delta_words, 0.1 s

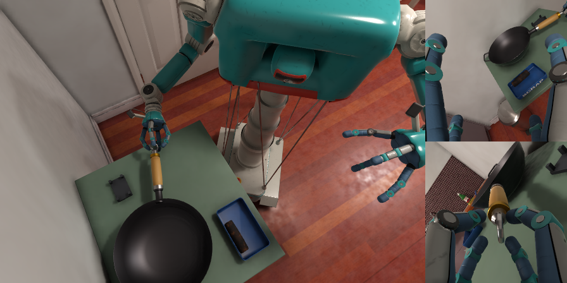R -185 813 369, 16 0 -99, 13 99 2, 35, tips 0 -24 123, 24 0 123, 0 24 123, -23 0 123. L 327 510 189, -90 34 -29, -35 -13 93, 126, tips 0 73 123, 73 0 123, 0 -73 123, -73 0 123. Camera 881, 1 90 43, 100 -1 0

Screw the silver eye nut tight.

R right 0 tipnear 1 tipleft 4t500500500i500500500m500500500r500500500
